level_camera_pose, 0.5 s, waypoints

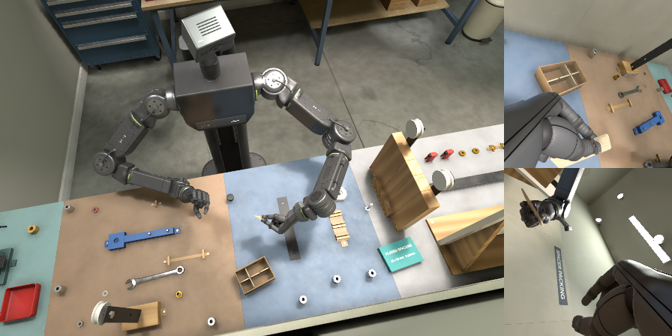R -206 900 320, 22 -26 -94, 73 -59 34, 7, tips 12 25 104, 13 53 105, 5 37 62, -8 34 55, -18 32 50. L -2 937 310, -89 27 38, 17 -57 80, 0, tips 12 -34 105, 14 -44 106, 5 -38 54, -8 -36 48, -18 -34 43. Base. Camera 1098, -4 88 48, 100 5 0
R448725330522474406573441534007t500500500i500500500m500500500r500500500l500500500 L500734327411527538517443580000t500500500i500500500m500500500r500500500l500500500 B500500500

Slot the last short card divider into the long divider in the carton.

R444732342547472416563443553007m500500499l500500499 L469727325412484544543435562000t501488496i501507497m500501501
